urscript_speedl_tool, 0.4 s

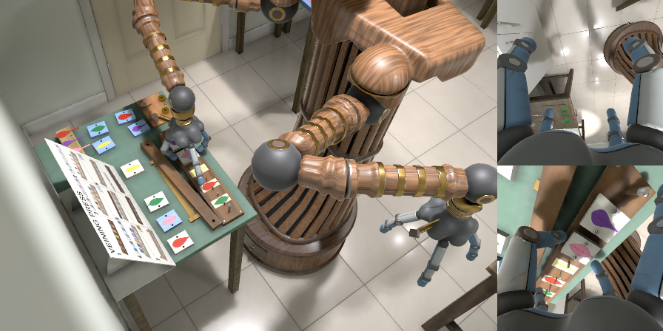R -148 1335 950, 0 100 0, 91 0 40, 76, tips 0 -48 179, 145 0 158, 0 48 179, -146 0 158. L 514 1038 483, 0 100 0, -95 0 32, 195, tips 0 110 179, 110 0 179, 0 -110 179, -110 0 179. Camera 1383, 5 83 56, 100 -6 0

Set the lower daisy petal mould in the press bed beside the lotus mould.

speedl(in_tool([0.029, -0.210, -0.054, 0.00, 0.00, -0.03]), a=5) # right
rq_move(155) # right
set_thumb([0.000, 0.000, 0.000]) # right
set_index([0.000, 0.000, 0.000]) # right
set_middle([0.000, 0.000, 0.000]) # right
set_ring([0.000, 0.000, 0.000]) # right
speedl(in_tool([0.000, 0.000, 0.000, 0.00, 0.00, 0.00]), a=5) # left
rq_move(0) # left
set_thumb([0.000, 0.000, 0.000]) # left
set_index([0.000, 0.000, 0.000]) # left
set_middle([0.000, 0.000, 0.000]) # left
set_ring([0.000, 0.000, 0.000]) # left
